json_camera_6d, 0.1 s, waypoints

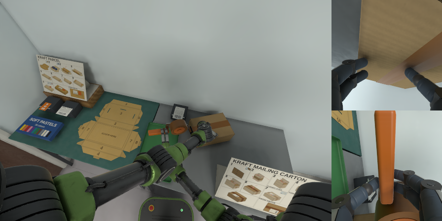R -14 135 908, -11 -79 61, 7 -61 -79, 16, tips 0 -17 145, 12 16 146, -12 15 145. L 305 138 976, 58 27 77, -48 -64 59, 61, tips 0 39 145, 12 -39 146, -12 -39 146. Base. Camera 993, 0 -59 -81
{"right": {"position": [-0.014, 0.135, 0.908], "rotation": [-0.991, 0.045, -0.129, 0.074, -0.614, -0.786], "gripper": 0.016, "thumb": [0.000, -0.017, 0.145], "index": [0.012, 0.016, 0.146], "middle": [-0.012, 0.015, 0.145]}, "left": {"position": [0.305, 0.138, 0.976], "rotation": [-0.657, 0.715, 0.241, -0.484, -0.644, 0.593], "gripper": 0.061, "thumb": [0.000, 0.039, 0.145], "index": [0.012, -0.039, 0.146], "middle": [-0.012, -0.039, 0.146]}, "base": [0.000, 0.000, 0.000]}

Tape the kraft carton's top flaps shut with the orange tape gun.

{"right": {"position": [-0.005, 0.144, 0.929], "rotation": [-0.990, 0.045, -0.134, 0.083, -0.583, -0.808], "gripper": 0.001, "thumb": [0.000, 0.009, 0.133], "index": [0.012, -0.005, 0.136], "middle": [-0.012, -0.006, 0.136]}, "left": {"position": [0.304, 0.142, 0.981], "rotation": [-0.662, 0.710, 0.240, -0.486, -0.650, 0.585], "gripper": 0.063, "thumb": [0.000, 0.040, 0.146], "index": [0.012, -0.039, 0.147], "middle": [-0.012, -0.039, 0.146]}, "base": [0.000, 0.000, 0.000]}
